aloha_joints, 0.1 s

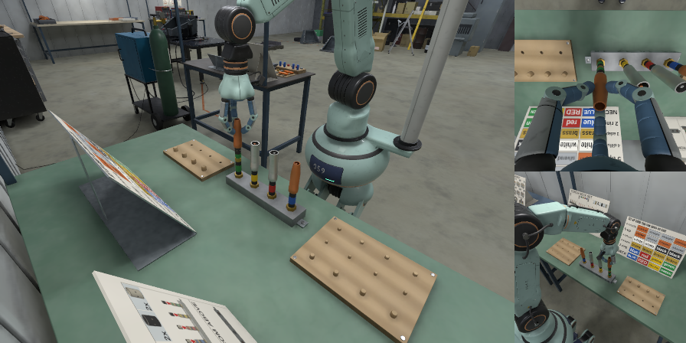R joints 14 6 107 2 58 -76, 403 -103 194, 1 0 -100, 49 87 0, 19, tips 0 -18 146, 15 9 146, -15 8 146. Torso joints 251. Base. Camera 833 404 496, -59 -58 -56, -71 70 2
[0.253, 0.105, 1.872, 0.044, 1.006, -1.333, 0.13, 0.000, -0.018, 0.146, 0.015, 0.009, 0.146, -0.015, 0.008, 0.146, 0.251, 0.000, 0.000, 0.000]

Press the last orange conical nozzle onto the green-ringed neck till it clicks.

[0.252, 0.110, 1.880, 0.044, 0.992, -1.333, 0.03, 0.001, -0.005, 0.140, -0.001, -0.001, 0.136, -0.002, -0.001, 0.139, 0.251, 0.000, 0.000, 0.000]
